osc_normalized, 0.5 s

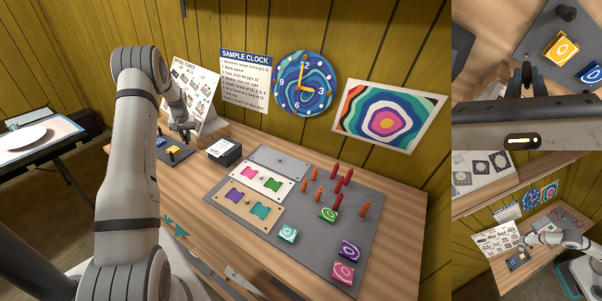R 447 563 88, 10 14 -99, -80 60 0, 16. Camera 114 -206 660, 46 63 -63, 79 -61 -4

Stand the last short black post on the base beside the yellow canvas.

[0.001, 0.002, -0.161, 0.002, -0.007, 0.000, 1.00]
